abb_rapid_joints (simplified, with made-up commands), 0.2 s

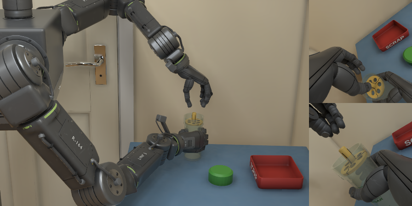R joints 29 -3 -67 74 -50 -21 160, 493 242 897, 17 97 -16, 98 -17 1, 25, tips 13 16 103, 18 55 104, 3 52 104, -11 58 101, -23 67 92. L joints 114 55 -125 126 53 -63 87, 492 208 999, 0 0 -100, -100 -9 0, 27, tips 13 -20 105, 18 -59 105, 3 -60 105, -11 -61 102, -23 -62 92. Torso joints 749. Base. Camera 287 -1091 1466, 6 94 -34, 100 -6 1
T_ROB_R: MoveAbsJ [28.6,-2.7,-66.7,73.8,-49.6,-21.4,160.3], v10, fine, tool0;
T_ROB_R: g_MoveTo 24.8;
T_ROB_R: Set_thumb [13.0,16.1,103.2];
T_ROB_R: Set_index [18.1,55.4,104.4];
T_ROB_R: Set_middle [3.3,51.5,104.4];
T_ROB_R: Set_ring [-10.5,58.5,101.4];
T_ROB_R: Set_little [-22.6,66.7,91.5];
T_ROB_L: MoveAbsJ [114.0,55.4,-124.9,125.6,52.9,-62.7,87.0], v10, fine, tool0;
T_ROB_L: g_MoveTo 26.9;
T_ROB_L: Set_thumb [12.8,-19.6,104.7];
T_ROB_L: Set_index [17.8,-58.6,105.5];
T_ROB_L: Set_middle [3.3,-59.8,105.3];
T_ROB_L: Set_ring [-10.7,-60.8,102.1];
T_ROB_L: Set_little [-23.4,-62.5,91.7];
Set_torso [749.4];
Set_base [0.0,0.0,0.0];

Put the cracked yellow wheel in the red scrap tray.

T_ROB_R: MoveAbsJ [28.1,-3.0,-66.2,73.1,-50.6,-20.9,160.9], v20, fine, tool0;
T_ROB_R: g_MoveTo 9.3;
T_ROB_R: Set_thumb [11.4,40.3,97.8];
T_ROB_R: Set_index [17.0,39.4,100.3];
T_ROB_R: Set_middle [4.3,46.1,101.9];
T_ROB_R: Set_ring [-9.9,53.1,99.8];
T_ROB_R: Set_little [-19.6,65.7,91.5];
T_ROB_L: MoveAbsJ [111.4,58.9,-123.9,125.9,51.0,-60.8,82.7], v80, fine, tool0;
T_ROB_L: g_MoveTo 28.8;
T_ROB_L: Set_thumb [12.8,-18.6,104.9];
T_ROB_L: Set_index [17.7,-60.4,105.5];
T_ROB_L: Set_middle [3.8,-60.6,105.3];
T_ROB_L: Set_ring [-10.7,-60.7,102.1];
T_ROB_L: Set_little [-23.4,-62.3,91.7];
